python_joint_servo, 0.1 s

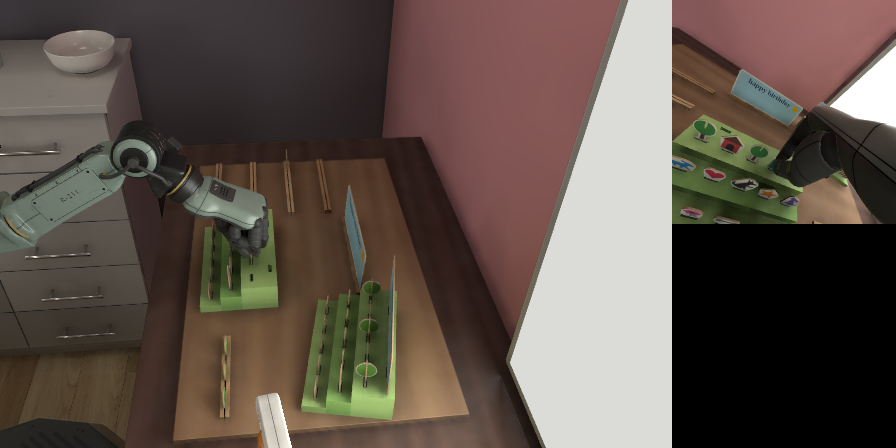R joints 46 2 118 -7 -76 11, 435 -381 93, 9 -9 -99, 53 -84 13, 0, tips 20 48 148, 22 63 150, 8 54 76, -13 51 68. Torso joints 719. Base. Camera -143 -947 797, 65 43 -63, 58 -82 3
arm.servo_j([0.811, 0.036, 2.057, -0.119, -1.326, 0.188])
arm.gripper.move(0.000)
arm.move_thumb(0.020, 0.048, 0.148)
arm.move_index(0.022, 0.063, 0.150)
arm.move_middle(0.008, 0.054, 0.076)
arm.move_ring(-0.013, 0.051, 0.068)
torso.move(0.719)
base.move(0.000, 0.000, 0.000)

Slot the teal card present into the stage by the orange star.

arm.servo_j([0.811, 0.035, 2.055, -0.119, -1.324, 0.188])
arm.move_thumb(0.020, 0.047, 0.148)
arm.move_index(0.022, 0.064, 0.150)
arm.move_middle(0.008, 0.054, 0.075)
